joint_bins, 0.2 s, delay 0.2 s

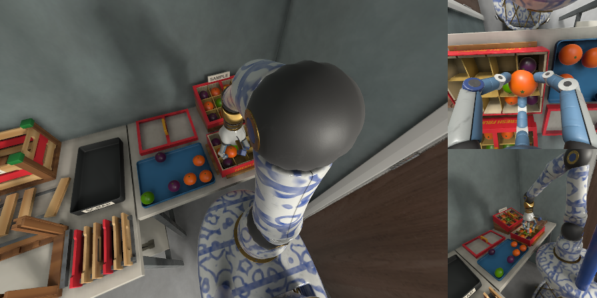R joints -87 6 -90 133 9 47 -72, 359 2 109, 0 1 -100, 46 89 1, 43, tips 0 -30 146, 25 15 146, -26 15 146. Torso joints 479. Base. Head -16 56. Camera 8 131 671, 54 -15 -83, -27 -96 0

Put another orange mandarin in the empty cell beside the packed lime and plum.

172 142 161 133 149 118 98 51 128 128 128 128 128 128 128 128 128 128 128 128 128 128 128
